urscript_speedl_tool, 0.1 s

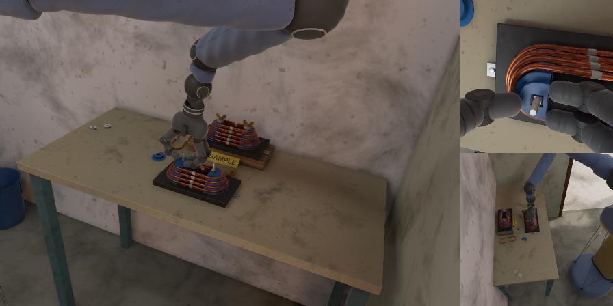R -96 627 987, -15 99 7, 94 16 -31, 23, tips 0 -25 159, 15 20 160, -15 20 160. Base. Camera 702, 4 51 86, 100 -9 0

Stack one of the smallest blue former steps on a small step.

speedl(in_tool([0.005, -0.017, -0.067, 0.00, 0.00, 0.00]), a=5)
rq_move(204)
set_thumb([0.000, -0.018, 0.000])
set_index([0.000, 0.023, 0.001])
set_middle([0.000, 0.022, 0.001])
set_base([0.000, 0.000, 0.00])
